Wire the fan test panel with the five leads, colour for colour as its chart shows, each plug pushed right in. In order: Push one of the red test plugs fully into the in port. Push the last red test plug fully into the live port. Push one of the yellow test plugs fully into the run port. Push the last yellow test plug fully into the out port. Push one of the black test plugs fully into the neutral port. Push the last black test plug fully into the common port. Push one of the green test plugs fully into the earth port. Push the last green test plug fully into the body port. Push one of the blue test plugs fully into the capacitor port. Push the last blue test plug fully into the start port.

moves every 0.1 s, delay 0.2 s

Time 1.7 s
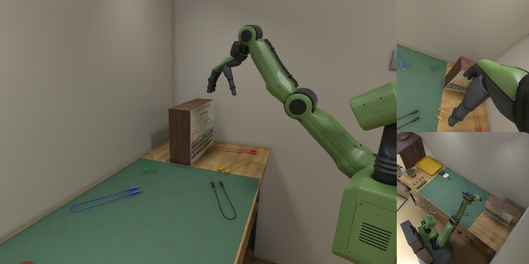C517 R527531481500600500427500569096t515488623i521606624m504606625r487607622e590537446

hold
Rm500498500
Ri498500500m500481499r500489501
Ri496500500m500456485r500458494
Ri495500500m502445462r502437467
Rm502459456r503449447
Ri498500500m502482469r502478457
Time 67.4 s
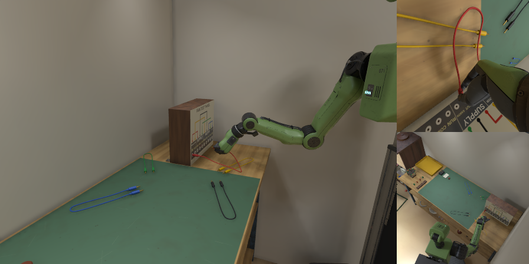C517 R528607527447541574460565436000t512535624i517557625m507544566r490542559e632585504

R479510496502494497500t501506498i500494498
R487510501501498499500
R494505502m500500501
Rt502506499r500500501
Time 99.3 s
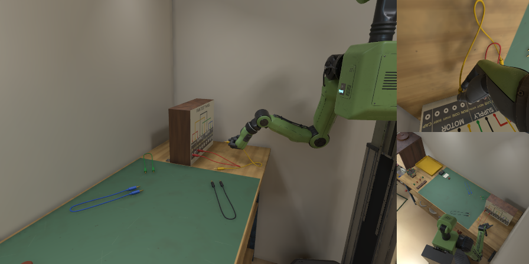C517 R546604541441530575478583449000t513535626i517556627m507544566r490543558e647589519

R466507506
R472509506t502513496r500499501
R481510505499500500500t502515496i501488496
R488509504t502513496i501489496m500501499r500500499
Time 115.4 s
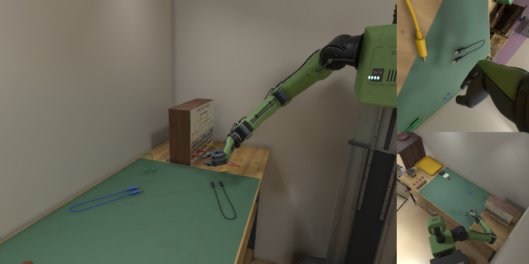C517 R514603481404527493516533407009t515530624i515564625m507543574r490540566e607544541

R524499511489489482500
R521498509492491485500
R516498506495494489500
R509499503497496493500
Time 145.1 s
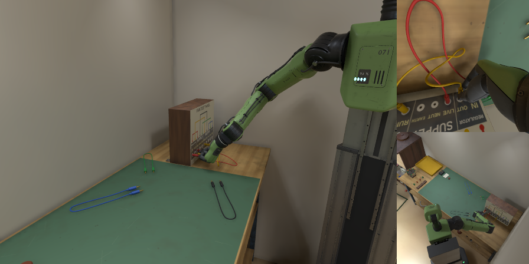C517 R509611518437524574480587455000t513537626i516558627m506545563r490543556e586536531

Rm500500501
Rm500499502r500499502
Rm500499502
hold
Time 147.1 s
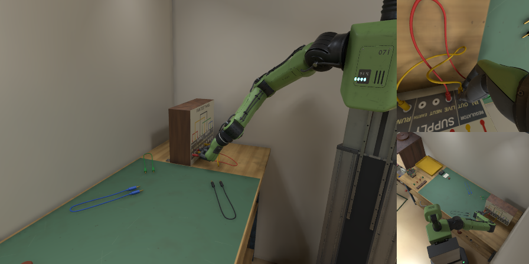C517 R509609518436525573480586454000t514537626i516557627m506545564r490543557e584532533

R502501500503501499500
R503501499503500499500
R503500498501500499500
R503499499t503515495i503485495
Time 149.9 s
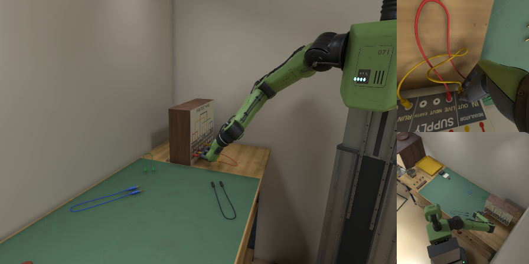C517 R510610518436523574482589457000t513537626i516557627m506545563r490543556e586534533

Rt502512497i502488497m500500501r500500501
Rm500500502r500499502
R501500500
R505500498500500499500m500499502r500499502
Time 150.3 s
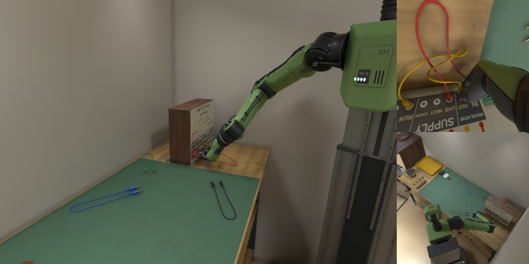C517 R511610518437523574482589457000t513537626i516558627m506545563r490543556e586534533

R508500496
R511500495500500498500
R512500495
R514501495500501498500
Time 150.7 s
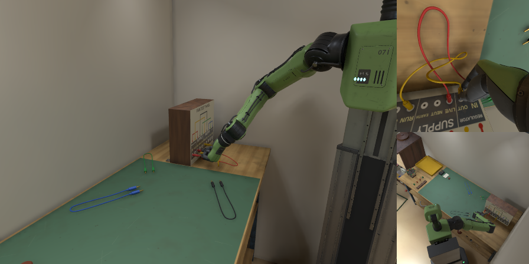C517 R513610517437524574483589457000t513537626i516557627m506544566r490542558e586534533

R515503494499501498500
R517505493499501497500
R518506493498501497500
R521507491497501497500
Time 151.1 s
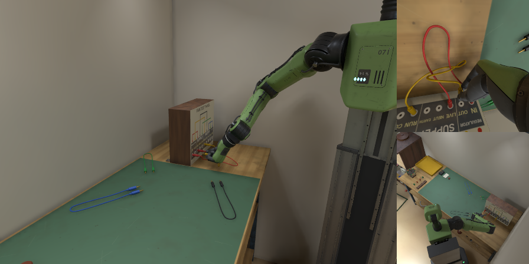C517 R518611515438526574485589456000t513537626i516557627m506544566r490542558e588534533

R522508491497501496500
R520506492498501497500
R515505494498501497500
R508502496
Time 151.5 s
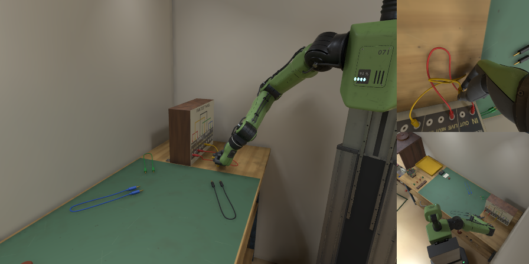C517 R527614512441532574489588453000t513537626i516557627m506544566r490542558e593536534

R503501498
hold
hold
hold
hold
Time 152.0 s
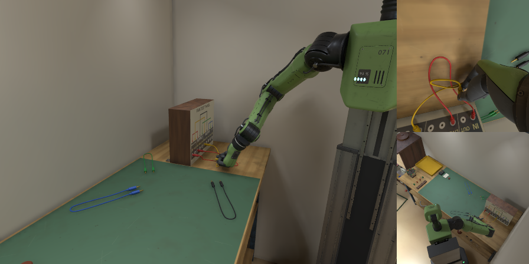C517 R530615510442534574490587452000t513537626i516557627m506544566r490542558e595537533

Rt502506498i501494498
Rt500499500i500501500
Rt500498500i500501500
Rt500497500i500502500
Rt500497500i500503500
Rt501494499i499506499m500500502r500499502
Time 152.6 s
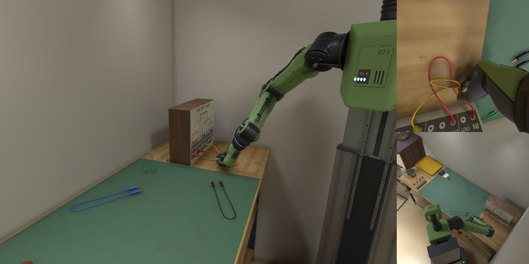C517 R530615510442534574490587452002t513535626i516559627m506544566r490542558e595537533

Rt501494499i499507499m500499505r500499504
Rt502497499i499504499m500500505r500499505
Ri499501499m500500505r500499505
Ri500499499m500500502
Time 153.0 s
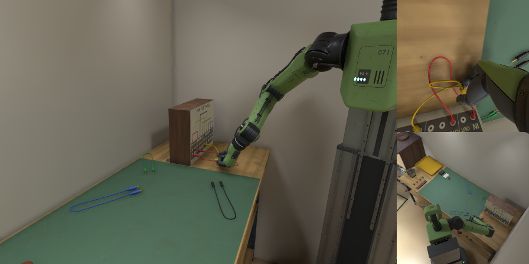C517 R530615510442534574490587452009t513530625i516564626m506544568r490541560e595537533

Rm500500502r500500502
Rt500501500i500499500m500500502
hold
hold
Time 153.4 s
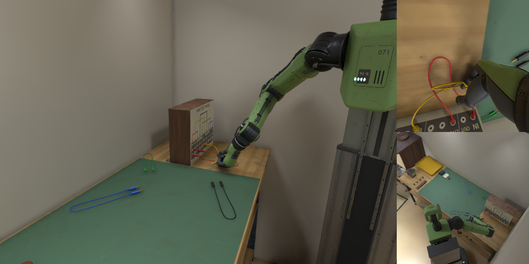C517 R530615510442534574490587452010t515529625i515564625m506543572r490540565e595537533

hold
hold
hold
hold
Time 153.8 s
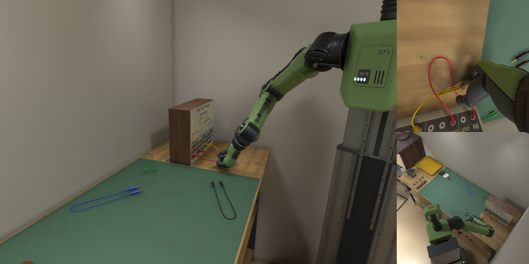C517 R530615510442534574490587452009t515530625i515564625m506543574r490540566e595537533

hold
hold
hold
hold
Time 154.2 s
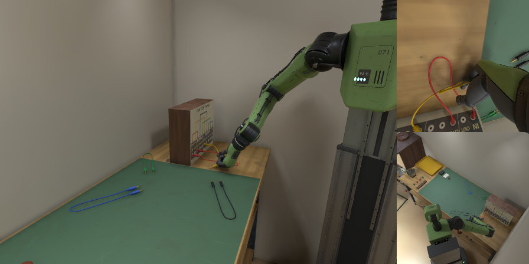C517 R530615510442534574490587452009t515530625i515564625m506543574r490540566e595537533

hold
hold
hold
R503499497
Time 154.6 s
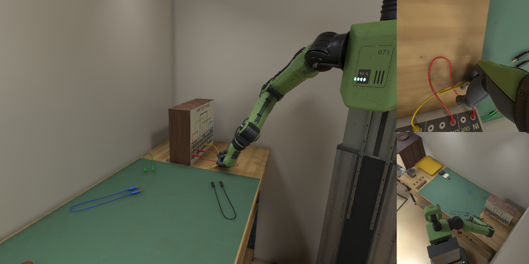C517 R530615510442534574490587452009t515530625i515564625m506543574r490540566e595537533

R505498495
R506497493499500499500
R506496493
R507496492498500500500
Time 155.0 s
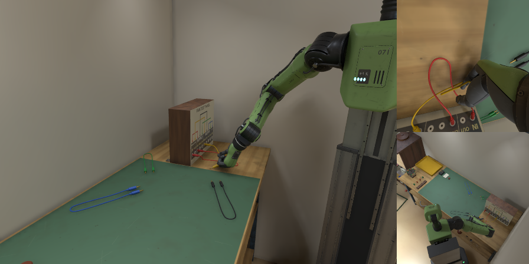C517 R531614509442534574491587452009t515530625i515564625m506543574r490540566e596538533

R508496491498500499500
R509495491498499499500
R509496491
R506497493499499499500
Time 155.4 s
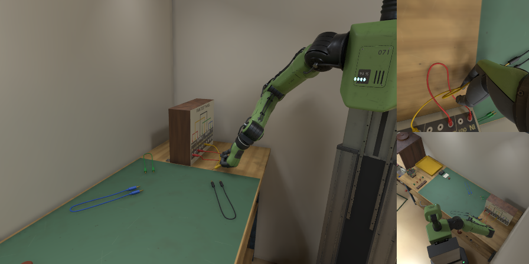C517 R534613506442536573491586450009t515530625i515564625m506543574r490540566e596537534

R505498495
R506496495499499499500
R508492493500498499500
R507485493502497499500
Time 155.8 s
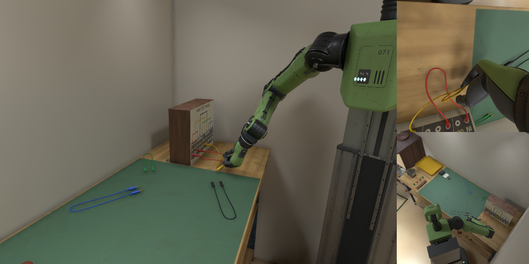C517 R536612503441538572493586449009t515530625i515564625m506543574r490540566e597537534

R506479495505496500500
R505477497506496500500
R503478498506497500500
R502483499505498500500
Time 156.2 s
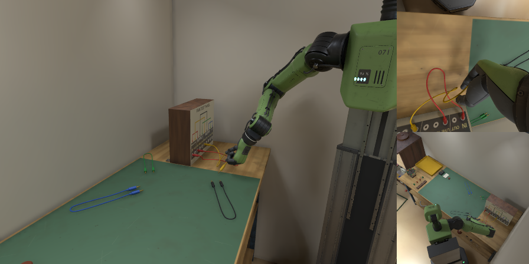C517 R539605500438536570496587452009t515530625i515564625m506543574r490540566e594533536

R502487499503499500500
R501493500502499500500
R500497500
hold
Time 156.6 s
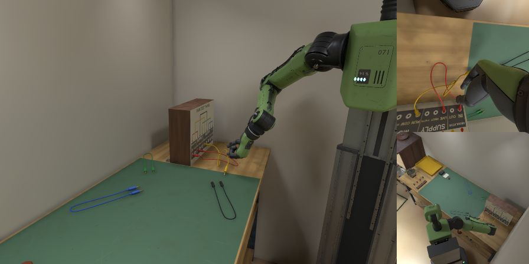C517 R540599500436532570497590456009t515530625i515564625m506543574r490540566e592530536

hold
R494505494495498501500
R488511487490496502500
R482515480486494503500
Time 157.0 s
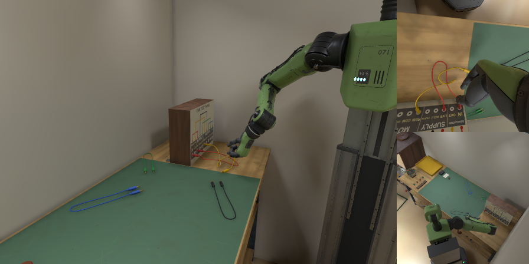C517 R540598500436531570498590457009t515530625i515564625m506543574r490540566e592530536

R479517475483493503500
R478516472481491503500
R479514471480491503500
R480511471480491503500
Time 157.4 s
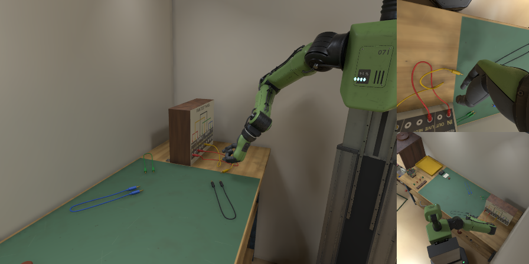C517 R532605491429542556498579439009t515530625i515564625m506543574r490540566e591531536

R482509471479490502500
R484506471480490502500
R485503472480490502500
R487500473480490502500
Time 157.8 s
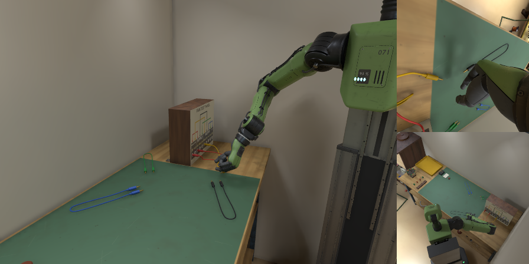C517 R525609480422551536504562422009t515530625i515564625m506543574r490540566e590531535

R490498475480489501500
R492495476481489501500
R494492477481489501500
R495490479481489501500
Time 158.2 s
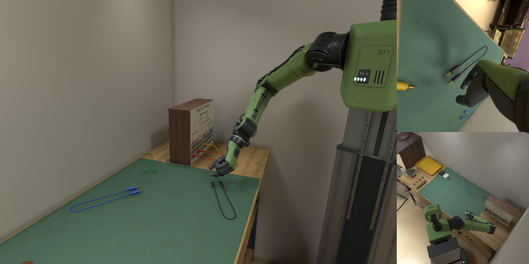C517 R519610468417555510514538409009t515530625i515564625m506543574r490540566e588532535

R498488482481488501500
R500487485481488500500
R503485488482487500500
R505486495485486500500
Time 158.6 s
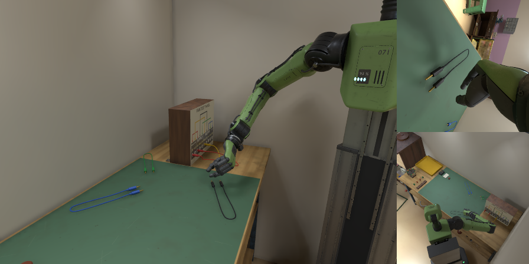C517 R517606459417553482529513405009t515530625i515564625m506543574r490540566e587532534

R508488502488485500500
R511491510491485499500
R513492516493485499500
R515493522496484499500
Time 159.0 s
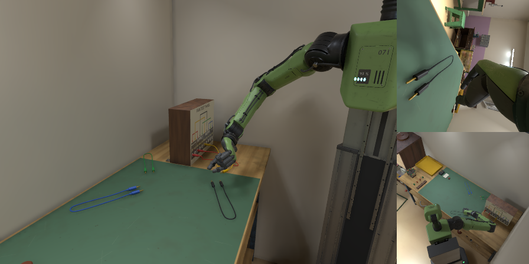C517 R519600455423547456547493412009t515530625i515564625m506543574r490540566e585530534

R516493525498484498500
R516493526500485498500
R515492525500485497500
R514489525499485497500
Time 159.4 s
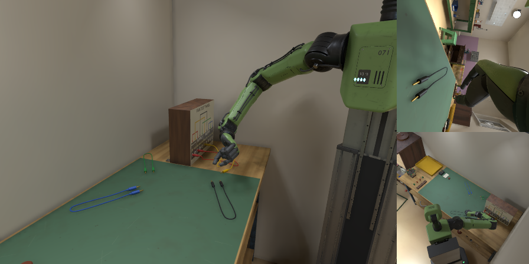C517 R526597463436544437565486425009t515530625i515564625m506543574r490540566e580523535

R513488525499485496500
R512486524499486496500
R511485522499487496500
R509487518499489496500
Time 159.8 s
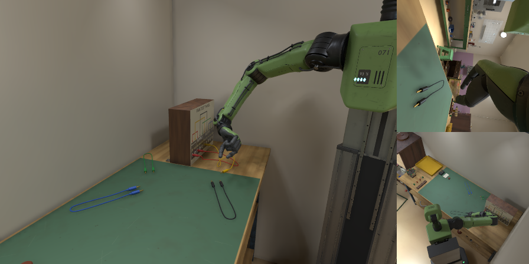C517 R532594473453546425578483440009t515530625i515564625m506543574r490540566e573515535

R507489513499492497500
R504494506
hold
R501499500500500500500
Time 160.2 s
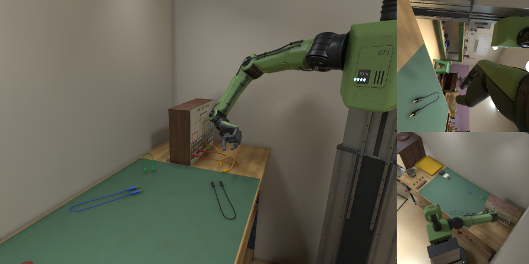C517 R536589480468547418586477454009t515530625i515564625m506543574r490540566e568509533

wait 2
R500500499
R500505499e500504500
R500513500e500512500
R500521500e500520500
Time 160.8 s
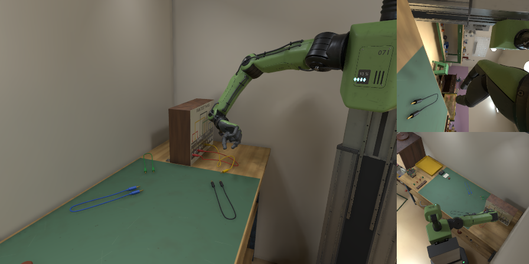C517 R537588481469547417586477455009t515530625i515564625m506543574r490540566e568509533

R499527500e500524500
R499528500e501524500
R500526500e500523500
R500520500e499522499
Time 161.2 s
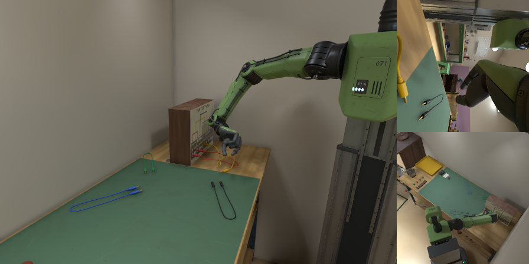C517 R537598481468547418586478454009t515530625i515564625m506543574r490540566e568519533

R499512500e499514499
hold
hold
hold
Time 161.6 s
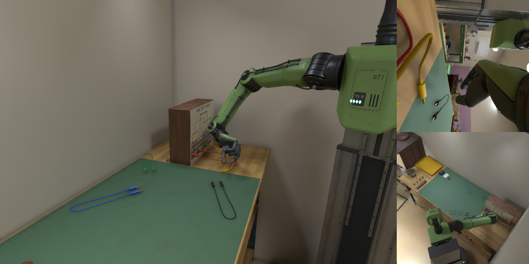C517 R537604481469547417586477455009t515530625i515564625m506543574r490540566e568525533

hold
R500504504501502499500
R500508508502505499500
R500512513502508499500
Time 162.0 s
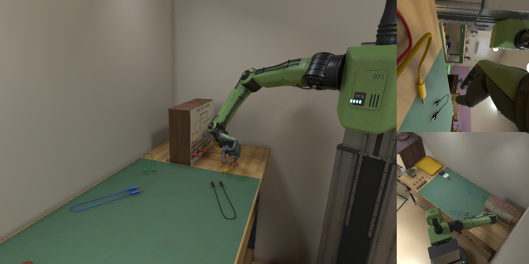C517 R537604481468547418586477454009t515530625i515564625m506543574r490540566e568525533

R500514516502510499500
R501516519503511498500
R502517519503511498500
R503518518503511498500
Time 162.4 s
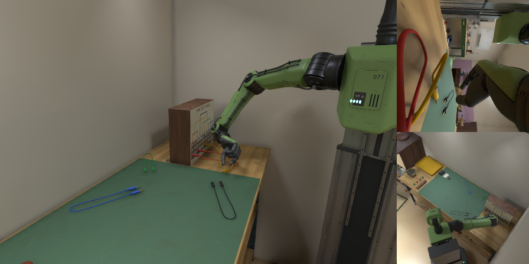C517 R536609487460550423580477444009t515530625i515564625m506543574r490540566e572528535

R503518516503511499500
R502517510504509501500
R501516504505507503500
R500513500505504503500
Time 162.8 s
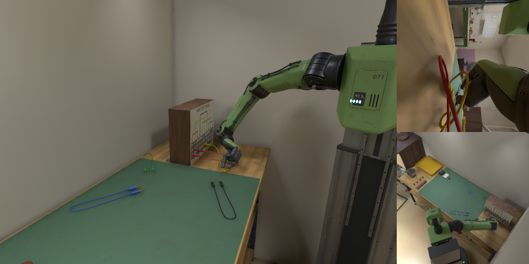C517 R537616494450554432569478432009t515530625i515564625m506543574r490540566e579533537

R500509499504502502500
R500505499502501501500
Rt504498500
Rt506498500
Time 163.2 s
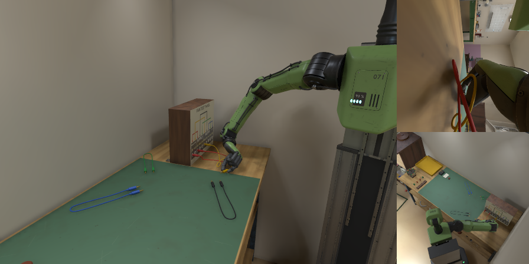C517 R537621495445556438566485427007t510531624i515564625m506543574r490540566e583535538

Rt508498500
Rt507503501i501496500
Rt505503501i500495500
R500501500500501500500i500495500
Rt505505501i500494500
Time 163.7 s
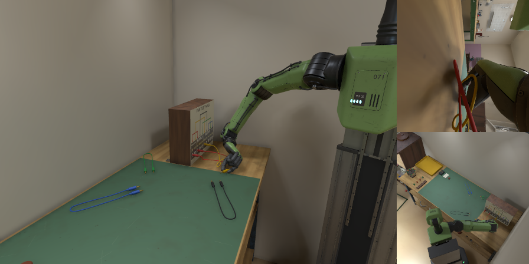C517 R537621495444556439566485427006t510531624i516563626m506543574r490540566e583535538

R499501499t506506500i501493499
R499501499501500499500t505507500i501492499
Rt505507500i501491499
Rt505503500i501495499
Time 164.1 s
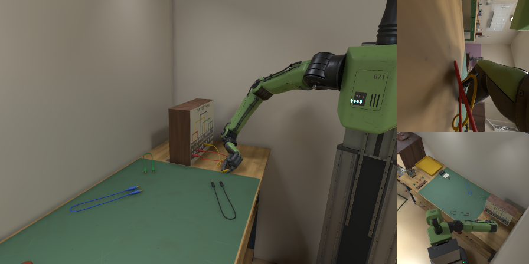C517 R537621495444555439566485426003t510534625i515560627m506543574r490540566e583535538

Rt505509498i502489497m500500499r500500499
Rt506515496i503483495m500500497r500500497
Rt506517495i503482494
Rm500500497r500500497
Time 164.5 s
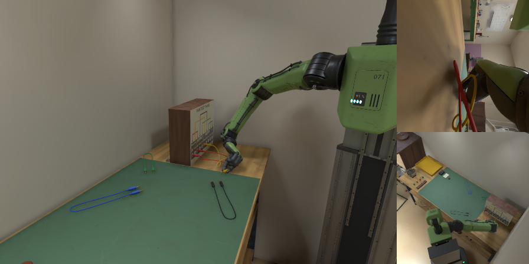C517 R537621495444556438566485426000t510536625i516557627m506543574r490540566e583535538

Rm500500497r500500497
Rm500500497
Rm500500497r500500497
hold
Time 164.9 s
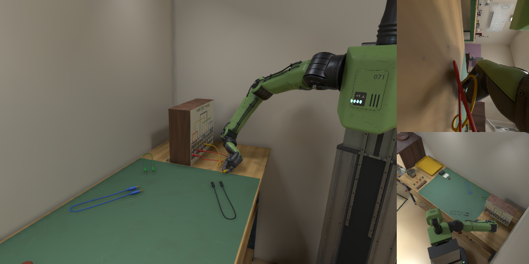C517 R537621495444556438566485427000t510537625i516557627m506544570r490540562e583535538

Rm500500497r500501497
hold
Rt506517495m500500497r500501498
R499499500500500499500i503481494m500501498r500501499
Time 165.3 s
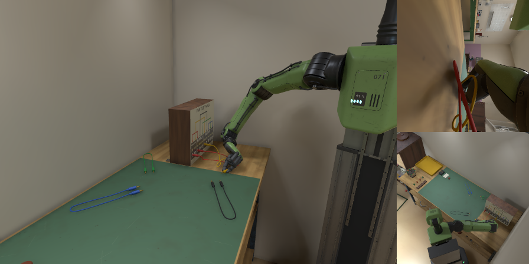C517 R537621495444556438566485427000t510537625i516557627m506544567r490541558e583535538

R499497500499499499500m500501498r500501499
R499493500498498498500r500501499
R500490500497497498500t505514496i503486495m500501499r500501499
R500489499496498497500t505511497i502489497r500501500
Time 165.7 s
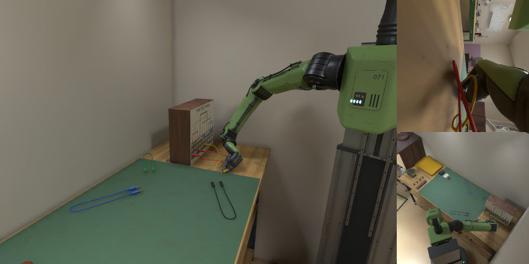C517 R537621495445556437567483427000t511536625i516556627m506545563r490542556e582535538

R500489498495498497500m500500501r500500501
R499488497494498496500m500499502r500499502
R500487496494498496500m500499503r500499502
R500486496493498496500
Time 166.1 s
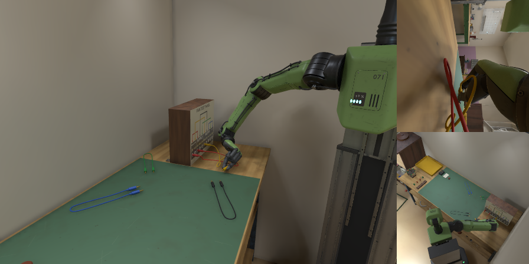C517 R537617494449554433568477430000t512536625i517556627m506545563r490543556e581534537

R500486496493498496500
R500487497494498496500
R501490498495498497500
R501494499
